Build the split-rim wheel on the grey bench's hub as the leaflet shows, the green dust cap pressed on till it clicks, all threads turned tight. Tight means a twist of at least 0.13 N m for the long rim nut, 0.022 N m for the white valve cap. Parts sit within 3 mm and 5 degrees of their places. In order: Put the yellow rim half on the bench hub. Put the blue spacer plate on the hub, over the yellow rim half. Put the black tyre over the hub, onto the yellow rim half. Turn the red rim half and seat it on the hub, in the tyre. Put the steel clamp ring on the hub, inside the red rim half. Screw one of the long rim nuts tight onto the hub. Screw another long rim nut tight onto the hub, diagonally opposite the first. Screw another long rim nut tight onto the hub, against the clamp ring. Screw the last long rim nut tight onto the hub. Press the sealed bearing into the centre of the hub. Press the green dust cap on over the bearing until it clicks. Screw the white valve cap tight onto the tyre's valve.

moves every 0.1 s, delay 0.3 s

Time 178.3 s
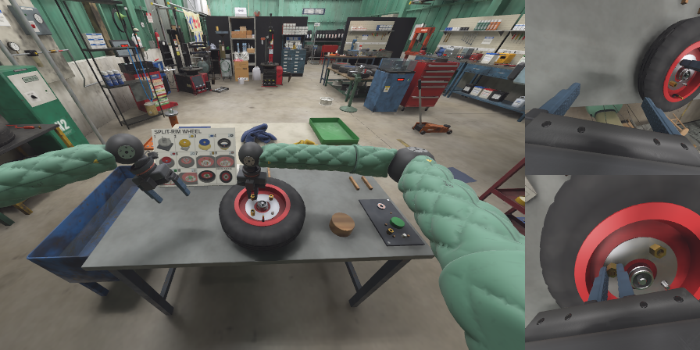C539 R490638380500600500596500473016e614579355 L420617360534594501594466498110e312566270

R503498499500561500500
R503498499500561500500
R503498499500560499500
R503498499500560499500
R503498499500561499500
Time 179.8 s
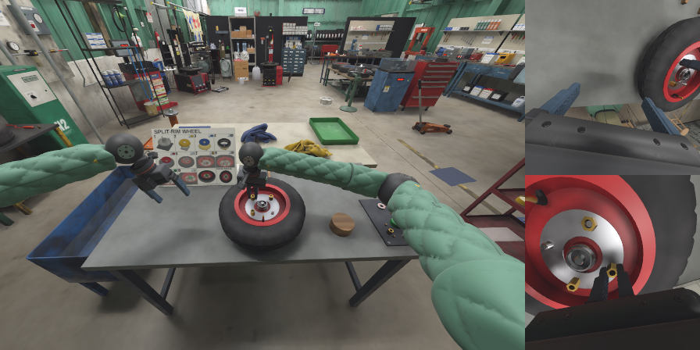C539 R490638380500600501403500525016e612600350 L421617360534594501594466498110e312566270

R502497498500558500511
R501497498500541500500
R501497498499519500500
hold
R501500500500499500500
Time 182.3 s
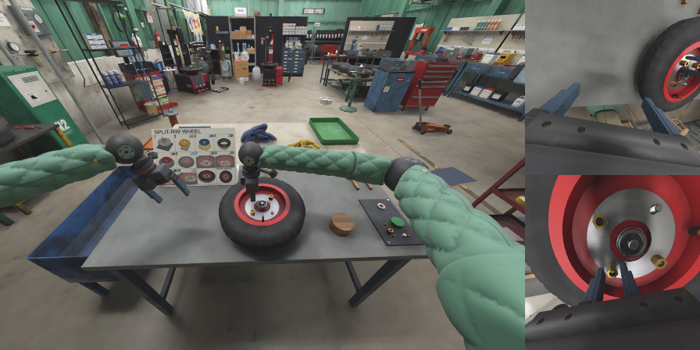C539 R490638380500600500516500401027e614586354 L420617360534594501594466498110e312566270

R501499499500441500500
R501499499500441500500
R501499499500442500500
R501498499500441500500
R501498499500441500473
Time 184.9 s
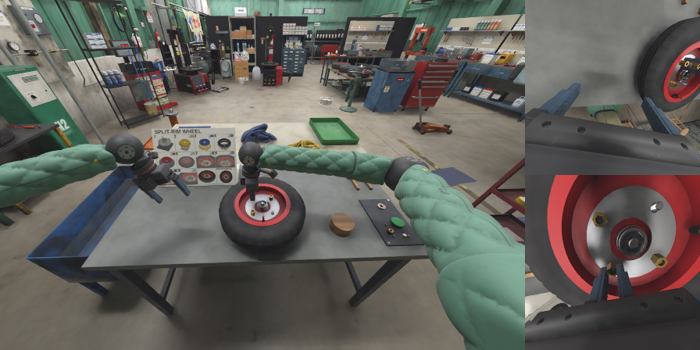C539 R490638380500600500495500400016e614586354 L421617360534594501594466498110e313566270

R503498498500560500500
R503498498499559500500
R503498498499559500500
R503498498499560500500
R502498498499560500500
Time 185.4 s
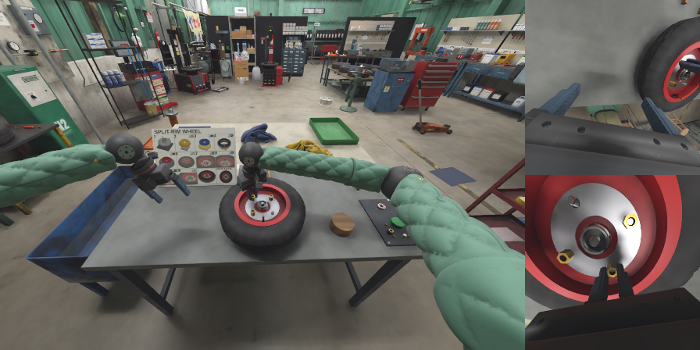C539 R490638380500600501411500454016e614594352 L421617360534594501594466498110e313566270

R502498498499559500500
R502498498499560500500
R502498498499560500500
R502498498499560500500
R502498498500559500511
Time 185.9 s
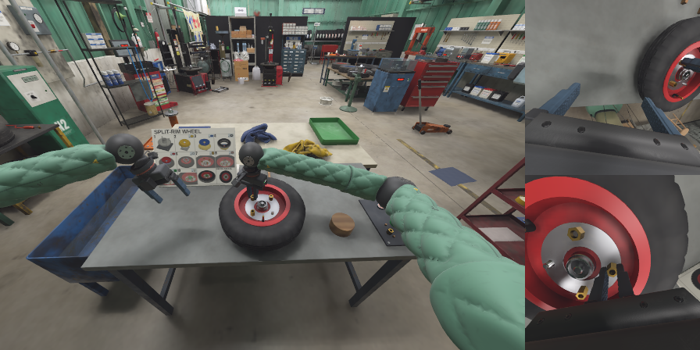C539 R490639381500600501415499553016e612602349 L420617360534594501594466498110e312566270

R501498498500542500500
R501498498499520500500
hold
R501499500500499500500
R501498500500481500500
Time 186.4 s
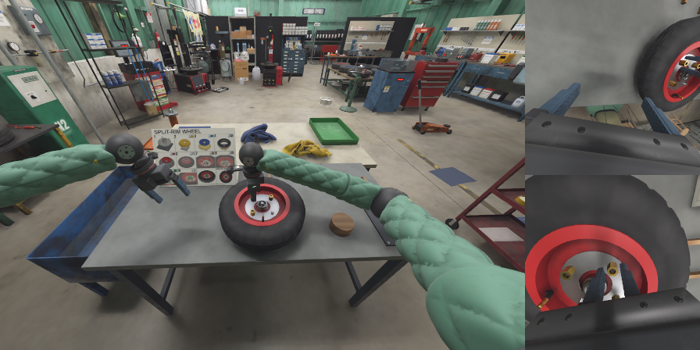C539 R490638380500600501486499599027e609612346 L420617360534594501594466498110e312566270

R501498499500459500500
R501498499500445500500
R501498499500441500500
R501498499500440500500
R501498499500441501500
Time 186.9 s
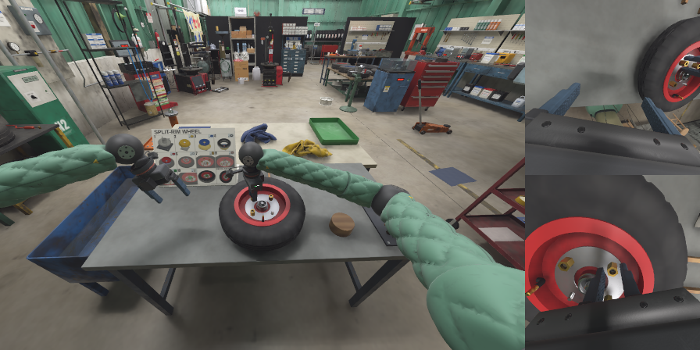C539 R490639380500600500454500589027e609610347 L420617360534594501594466498110e312566270

R501499499500441501500
R501499499500441500500
R500498499500441500500
R501498499500441500500
R501499499500441500500
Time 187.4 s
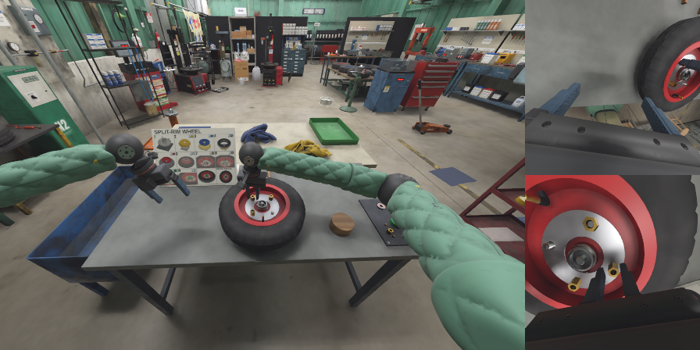C539 R490639380500600500400500504027e612600350 L420617360534594501594466498110e312566270

R501498499500441500500
R501498499500442501500
R501498499500442501500
R501499499500440500500
R500498499500441500500e498485505
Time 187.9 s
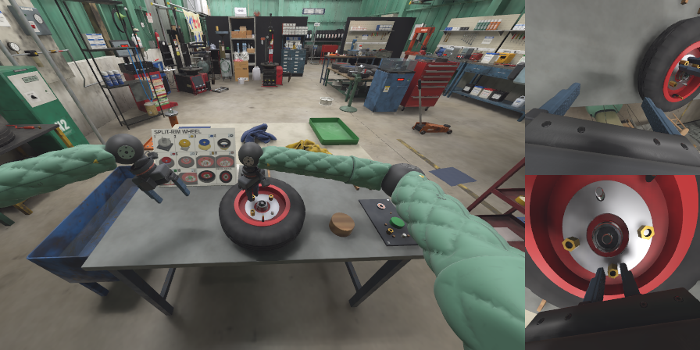C539 R490638380501600500445500416027e613591353 L420617360534594501594466498110e312566270

R501499499500441500500
R501498499500442500500
R501498499500441500500
R501498499500441500500
R501499499500440500500
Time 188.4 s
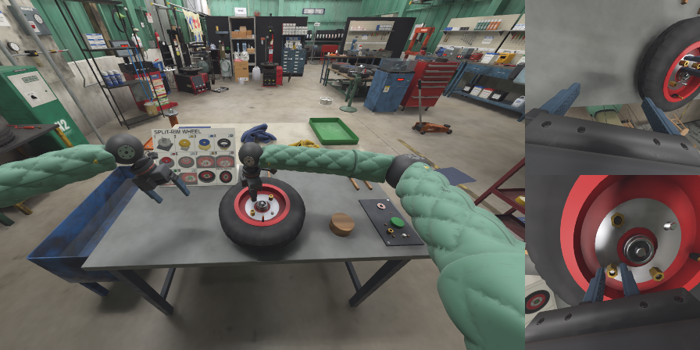C539 R490639380500600500545500411027e614584354 L420617360534594501594466498110e312566270

R501499499500442500500
R501498500500441500500
R501498500500442500500
R501499499500441500473
R501499498500455500500
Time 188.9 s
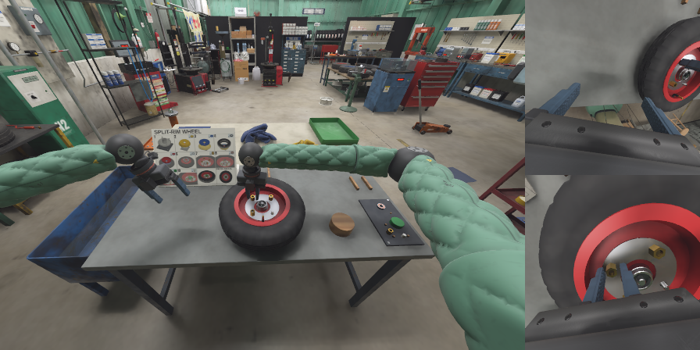C539 R490639380500600500600500493027e614578356 L420617360534594501594466498110e312566270

R501498499500479500500
hold
hold
hold
hold
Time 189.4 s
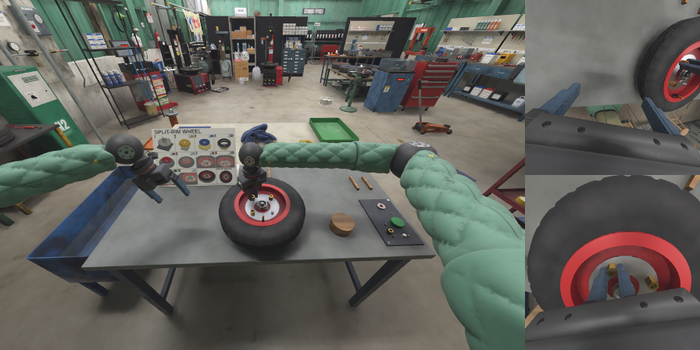C539 R490639380500600500580500560018e614574356 L420617360534594501594466498110e312566270

R502498500500523500500
R502498500500545500500
R502498500500556500500
R502498500500559500500e496509500
R502498500500561500500
R502498500500560500500
R502498500500560500500
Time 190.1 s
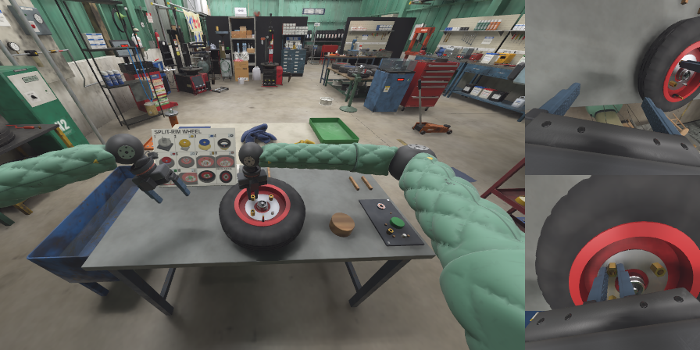C539 R490639380500600500599500517018e614577356 L420617360534594501594466498110e312566270

R503498500500561499500
R503498499500561499500
R502498498501562500500
R502498499501561499500
R502498499500560499500
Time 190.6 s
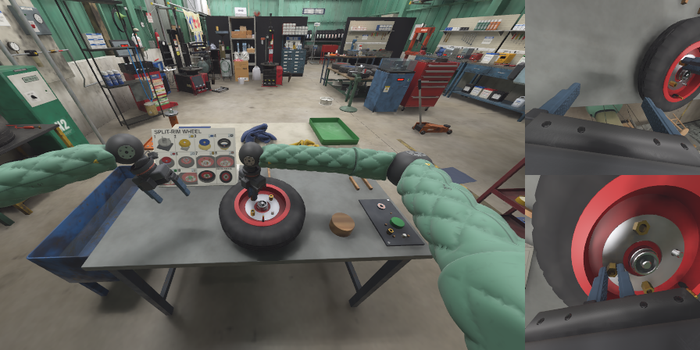C539 R490639380500600499564500423017e614582355 L420617360534594501594466498110e312566270

R502498499500561500500
R502498499500561500500
R502498499500561500500
R502497499500562500500
R502497499500561500500
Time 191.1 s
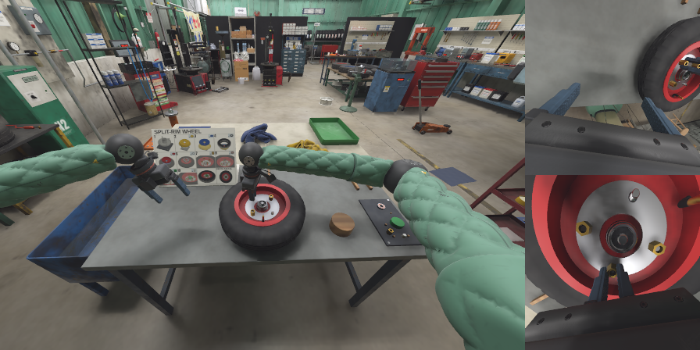C539 R490639380500600500464500407016e614589353 L420617360534594501594466498110e312566270

R502497499500561500500
R502497499500561500500
R502497499500559500500
R502497499500543500500e494511498
R502497500500520500500
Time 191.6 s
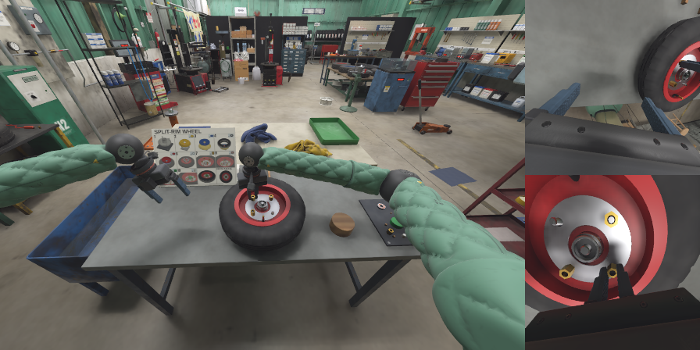C539 R490639380500600500401500486016e613597351 L421617360534594501594466498110e312566270

hold
hold
R503498500500511499500
R503498500500518499500
R503498499500515500500
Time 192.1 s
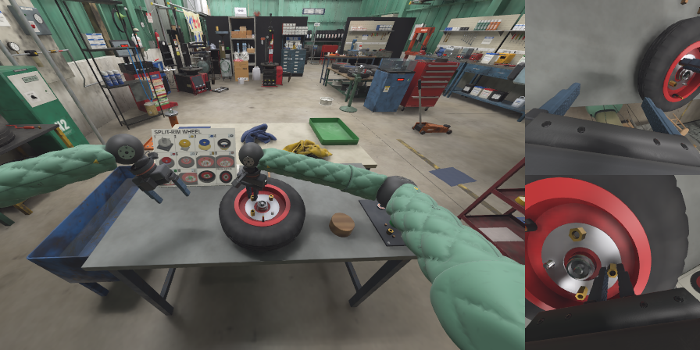C539 R490639380499600500409499542017e612602350 L420617360534594501594466498110e312566270

hold
hold
R502498499500510499500
R502498499500517499500e497497503
R502498499500514499500
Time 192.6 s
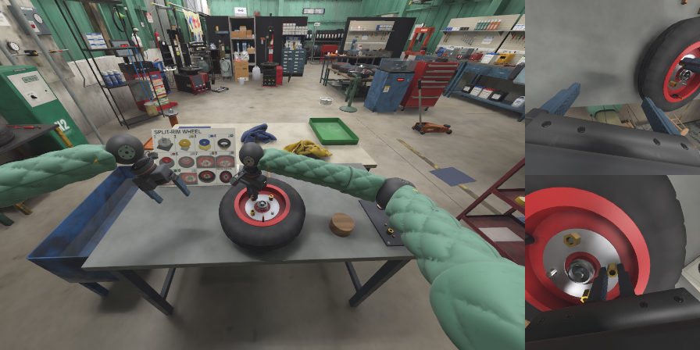C539 R490639380499600500417499556018e612603349 L420617360534594501594466498110e312566270

R502498499500507500500
hold
hold
R502498499500509499500
R502498499500516499500
